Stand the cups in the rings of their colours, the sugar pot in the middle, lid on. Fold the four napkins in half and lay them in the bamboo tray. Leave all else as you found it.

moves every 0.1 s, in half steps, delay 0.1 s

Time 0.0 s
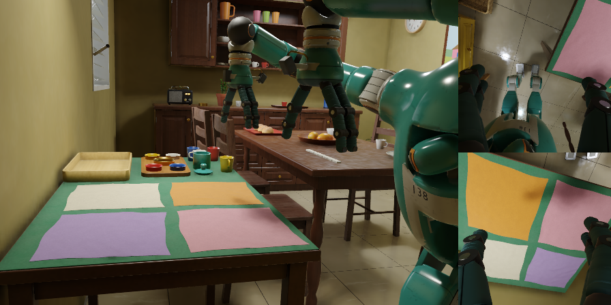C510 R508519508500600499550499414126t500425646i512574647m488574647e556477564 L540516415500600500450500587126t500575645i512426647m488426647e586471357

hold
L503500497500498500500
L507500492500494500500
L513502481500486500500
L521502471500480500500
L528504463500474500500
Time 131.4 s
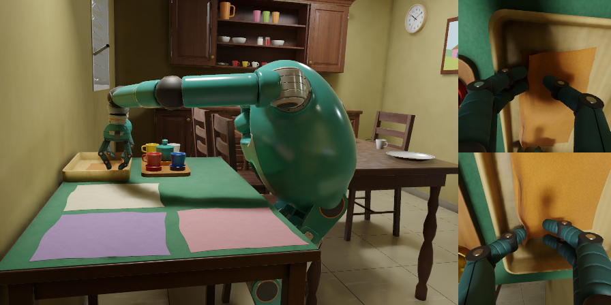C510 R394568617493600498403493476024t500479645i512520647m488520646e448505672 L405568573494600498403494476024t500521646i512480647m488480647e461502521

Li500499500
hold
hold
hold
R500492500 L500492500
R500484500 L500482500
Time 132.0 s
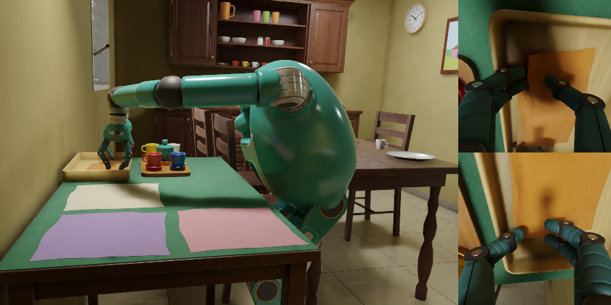C510 R394568617493600498403493476026t500477646i512521647m488521647e448505672 L405568573494600498403494476026t500522646i512479647m488479647e461502521

R498468499501500498500 L498468499
R498458499 L496458499
R499454491501500498500 L498454493
R501456484 L501454484503500499500
R506464470501500498500 L506464470
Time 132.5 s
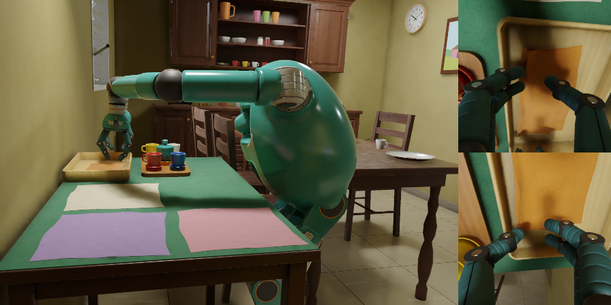C510 R393558615494600499403494476026t500477646i512521647m488521647e448501671 L404558572494600498403494476026t500522646i512479647m488479647e461498520

R512478460t500496500i500504500m500504500 L512480460t500504500i500496500m500496500
R516490448501500498500t500488500i500513500m500512500 L516492448501500498500t500512500i500488500m500488500e508488446
R519496441t500488500i500513500m500512500 L519498441t500513500i500488500m500487500
R519500439m500509500 L519500439t500509500m500491500
R521502440501500498500 L522502438499500497500
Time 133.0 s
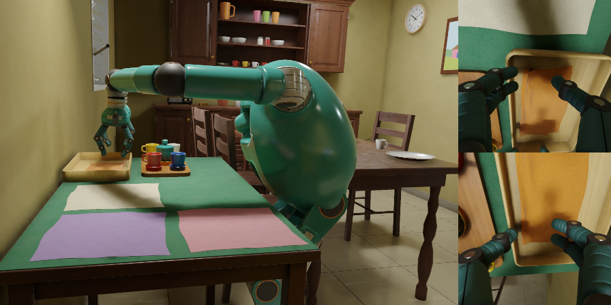C510 R397553603496600499403496476048t500467646i512532647m488532647e445499663 L408553559495600499403495476048t500533646i512468647m488468647e463494507

R521500440 L521498440
R520500437e492494455 L521500440501500498500
R520500437 L519500439
R519500439501500498500 L519500439501500498500
R521502440 L519502439
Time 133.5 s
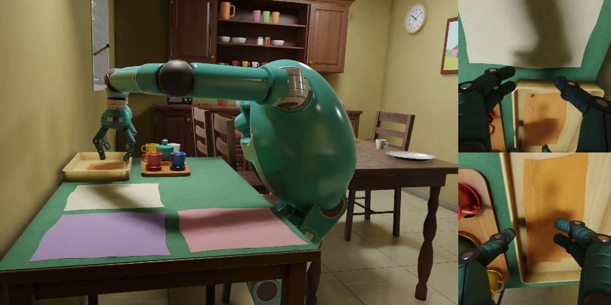C510 R403553586497600500403497476052t500465646i512535647m488534647e443499651 L414553542496600499403496476052t500535646i512466647m488466647e469493491

R521500440 L519500439
R519500439 L522500438501500498500
R520500437 L522500438
R521500440501500498500 L519500439
R521500440 L519500439499500497500
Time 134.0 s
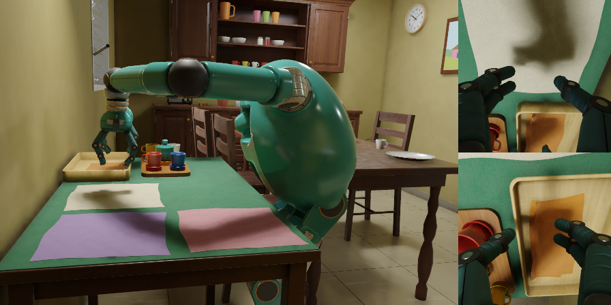C510 R409553569498600500403498476052t500465646i512535647m488534647e443500637 L420553525497600500403497476052t500535646i512466647m488466647e477493477

R521500440 L521500440
R519500439 L521500440501500498500
R519502439e512492443 L519500439
R521500440501500498500 L519500441501500498500
R520502441 L520502441
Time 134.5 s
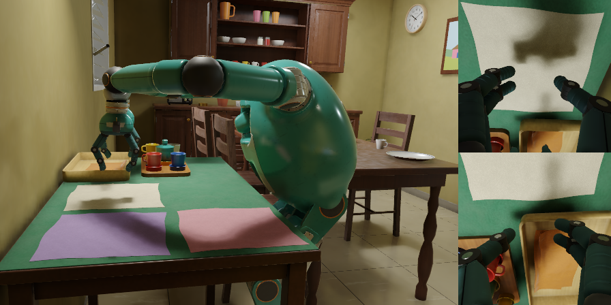C510 R414554554499600500403499477052t500465646i512535647m488534647e445499621 L425553510498600500403498476052t500535646i512466647m488466647e487492467

R519504445 L520506443
R516510455 L516510455
R510514465498500499500 L511514468
R505516480 L504514482
R503512492 L501512492499500497500
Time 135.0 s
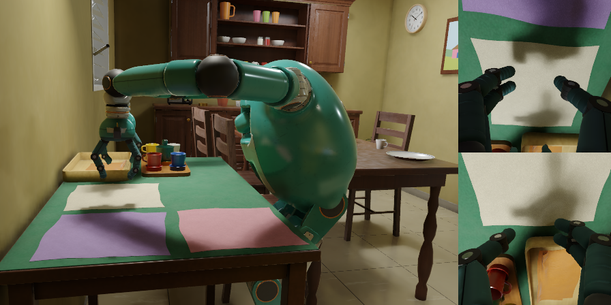C510 R418556540500600500403500477052t500465646i512535647m488534647e450499608 L429556496499600500403499476052t500535646i512466647m488466647e495492460

R501508498 L501508498
hold
hold
hold
R497496508t500509500i500491500m500491500 L500500500
R493490514499500502500t500512500i500488500m500488500
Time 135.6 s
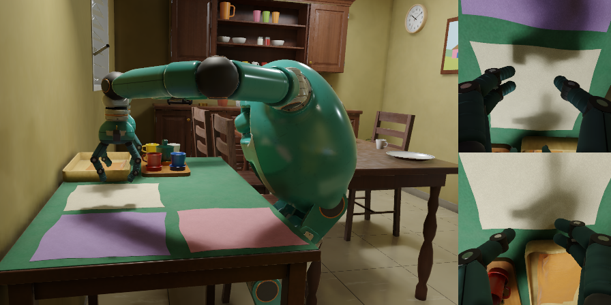C510 R419557539500600500403500476052t500465646i512535647m488534647e451500606 L429557496500600500403500476052t500535646i512466647m488466647e495492460

R490482524499498504500t500513500i500488500m500488500
R484476533500498506500t500513500i500487500m500488500
R477476543499500508500t500511500i500488500m500488500
R472482550497500508500t500507498i500494499m500495499e480486557
R466490554497500508500t500503500i500497500m500497500
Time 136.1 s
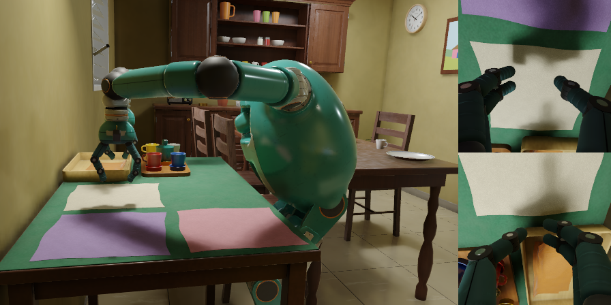C510 R415553547495600499403495476017t500483646i512517647m488517647e447498615 L429557496500600500403500476052t500535646i512466647m488466647e495492460

R464494555497500508500t500505498i500496498m500496498
R464500555498500506500t500512495i500490496m500490496
R462502554500500506500t500502500i500498500m500498500
R461502556499500508500t500505498i500496499m500496499
R461502556497500508500t500497502i500503502m500503502
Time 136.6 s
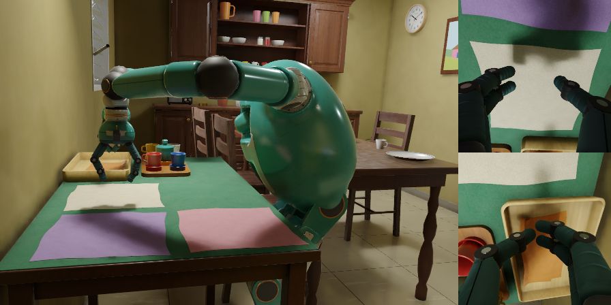C510 R405551562489599497404488476000t500493642i512509644m488509644e443498630 L429557496500600500403500476052t500535646i512466647m488466647e495492460

R462502554498500506500t500495502
R462502554500500506500
R462502554499500508500
R464502555497500508500e501496547
R463504557498500506500
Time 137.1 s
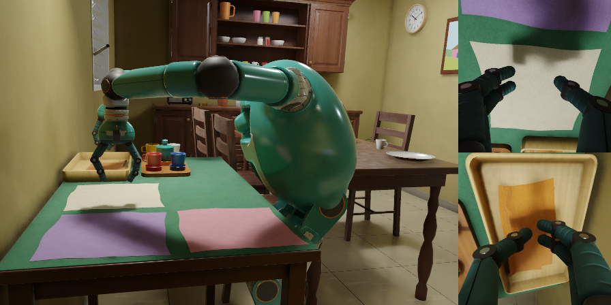C510 R394552577482598496405481476006t500488645i512511646m488511646e442499643 L429557496500600500403500476052t500535646i512466647m488466647e495492460

R462502554497500508500
R462502554499500508500
R462500554499500508500
R461502556498500506500
R462504554498500506500
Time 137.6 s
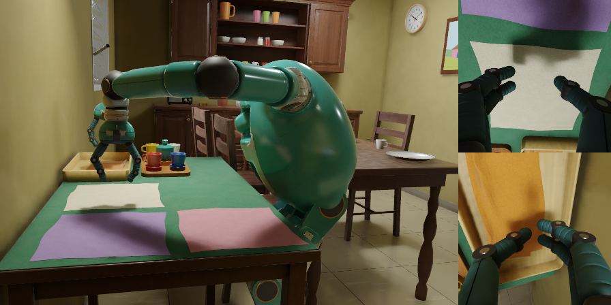C510 R384552592475597494406474477007t500487645i512511646m488511646e443499655 L429557496500600500403500476052t500535646i512466647m488466647e495492460

R464504555497500508500
R464504555499500508500
R466508549500500506500
R471516541498500506500e505502521
R479526529
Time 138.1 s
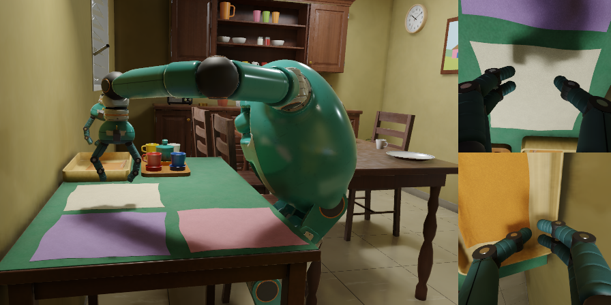C510 R373554607469595493408468477007t500487645i512511646m488511646e445500663 L429557496500600500403500476052t500535646i512466647m488466647e495492460

R487528519
R495528507
R499520502
R500510500501500503500
hold
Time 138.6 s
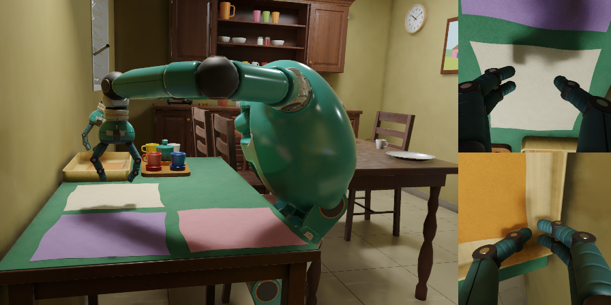C510 R370560611467594492409466477007t500487645i512511646m488511646e446503665 L429557496500600500403500476052t500535646i512466647m488466647e495493460

R500500500500500500500
hold
hold
R498502499
R498506499
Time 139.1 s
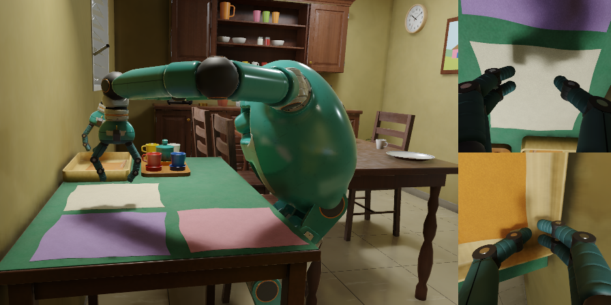C510 R370561611467594492409466477007t500487645i512511646m488511646e446503665 L429557496500600500403500476052t500535646i512466647m488466647e495492460

R498510499
R498510499
R497510497
R497512497
R499512497498500499500
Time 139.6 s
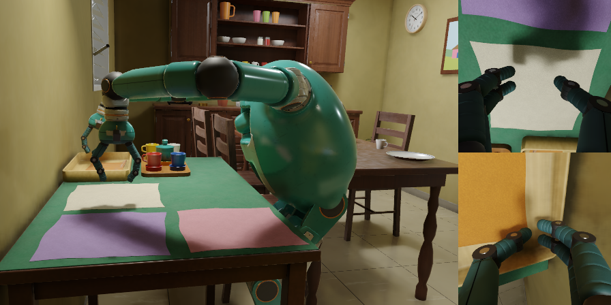C510 R369563611467594492409466477007t500487645i512511646m488511646e445504664 L429557496500600500403500476052t500535646i512466647m488466647e495493460

R498512499
R496510499
R496510499
R498510499
R498512499
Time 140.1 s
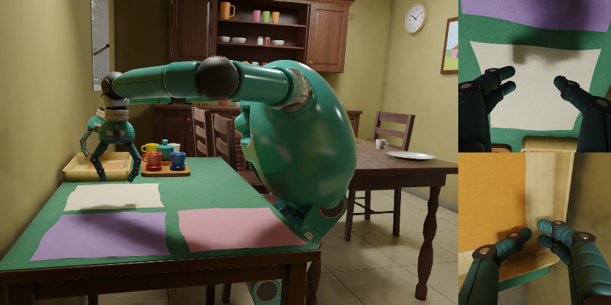C510 R369566610467594491409466477007t500487645i512511646m488511646e445506663 L429557496500600500403500476052t500535646i512466647m488466647e495493460

R498512499
R498512499
R500510500
R500510500
R500512500
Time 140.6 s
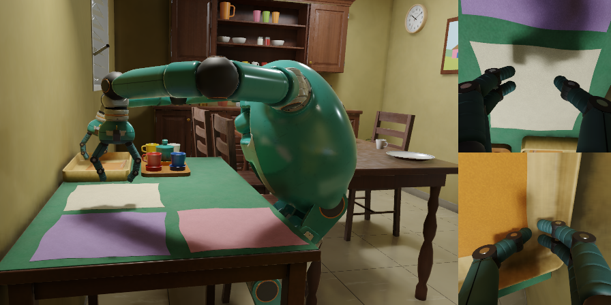C510 R368569610467594491409466477007t500487645i512511646m488511646e445507662 L429557496500600500403500476052t500535646i512466647m488466647e495493460

R501512498
R501512498
R500512500
R500512500
R500500500
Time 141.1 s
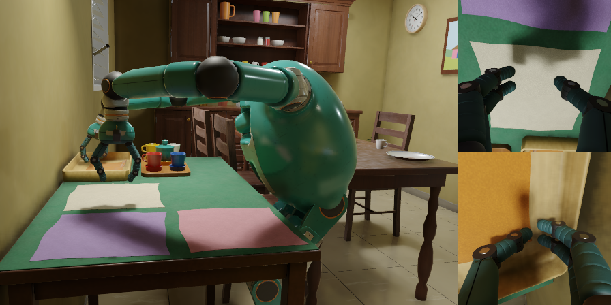C510 R368572610467594491409466477006t500488645i512511646m488511646e446509661 L430557496500600500403500476052t500535646i512466647m488466647e495492460

Rt500498501
Rt500497501
Rt500497501
hold
Rt500498501
hold
R501500503
R503502503t500498501
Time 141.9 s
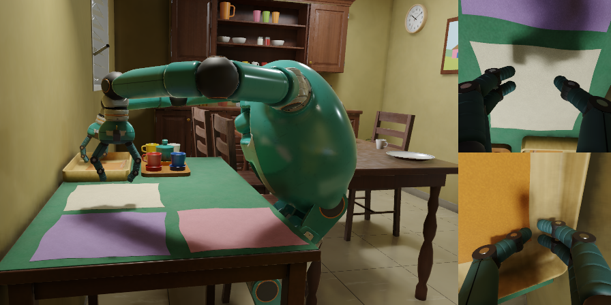C510 R368572610467594491409466477007t500487645i512511646m488511646e445509661 L429557496500600500403500476052t500535646i512466647m488466647e495493460

R505502504t500498501
R507502505
R509502505
R509502505
R507502505t500497502
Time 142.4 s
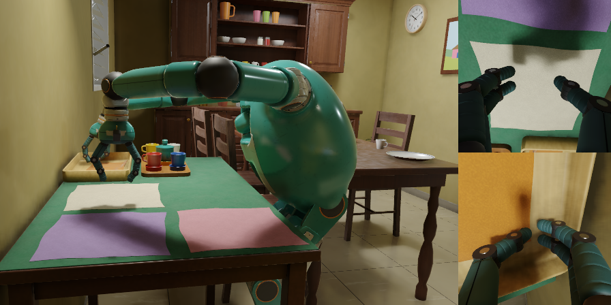C510 R370572611467594491409466477007t500487645i512511646m488511646e446509664 L429557496500600500403500476052t500535646i512466647m488466647e495493460

R507502505
R507502505
R506504506
R506504506
R506502506t500496501
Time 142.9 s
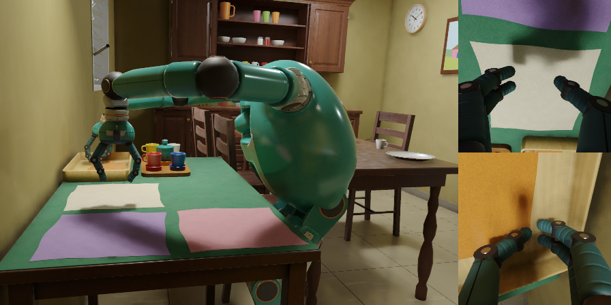C510 R372572612467594491409466477006t500488646i512511646m488511646e447509666 L430557496500600500403500476052t500535646i512466647m488466647e495493460

R507502505
R507502505
R507504505
R505502504
Rt500496501
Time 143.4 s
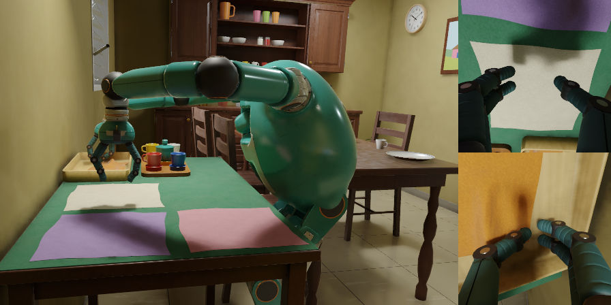C510 R374572614467594491409466477007t500487646i512511646m488511646e448509669 L430557496500600500403500476052t500535646i512466647m488466647e495493460

hold
hold
R500496500
R500486500
R500470500t500498500
R502456501t500502499
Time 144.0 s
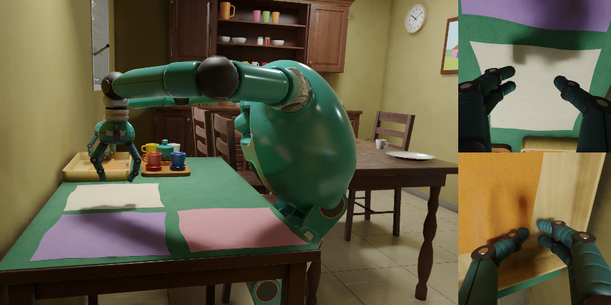C510 R374570614467594491409466477010t500484647i512511646m488511646e448508669 L429557496500600500403500476052t500535646i512466647m488466647e495493460

R503446499502502501500t500503499
R506442496
R508450488501500498500
R514464477t500496500i500505501m500505501
R521478463501500496500t500487500i500514500m500514500
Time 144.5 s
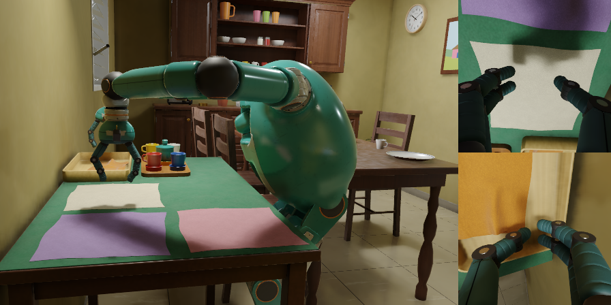C510 R376556612468594492408467478008t500486646i512512646m488512646e447502670 L429557496500600500403500476052t500535646i512466647m488466647e495492460

R527488454502500494500t500484500i500517500m500517500
R529496447503500492500e490492467
R532500444503500492500e490492463
R532500444501500492500i500503500m500503500
R532500445501500492500t500499500
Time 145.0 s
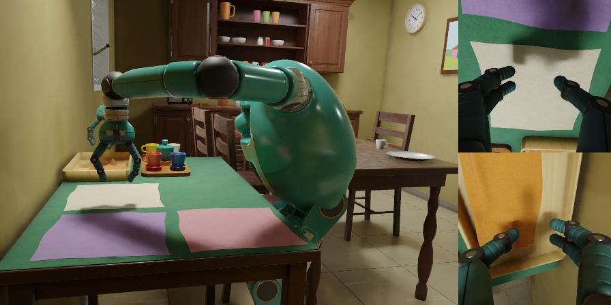C510 R384554599473596494407472477041t500470646i512529647m488529646e445500662 L429557496500600500403500476052t500535646i512466647m488466647e495492460

R532502445503500492500
R531500443503500492500
R530500445501500492500
R532500445500500494500
R532500444502500494500
